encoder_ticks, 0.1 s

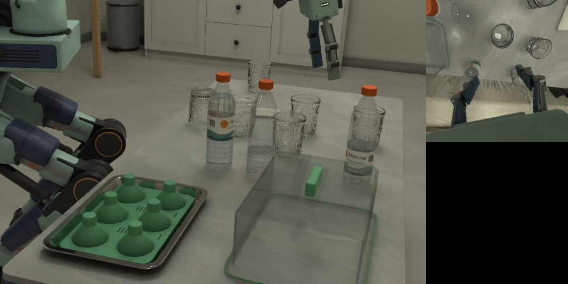R joints 32 57 33 57 -26 60 -11, 714 -181 685, 22 3 -97, -12 99 0, 100. Torso joints 83. Base. Camera 384 -1471 1005, 6 93 -37, 100 -5 4
2411,2695,2424,2696,1755,2735,1921,100,83,0,0,2048

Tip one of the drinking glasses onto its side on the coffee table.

2384,2704,2403,2770,1742,2569,1998,103,83,0,0,2048
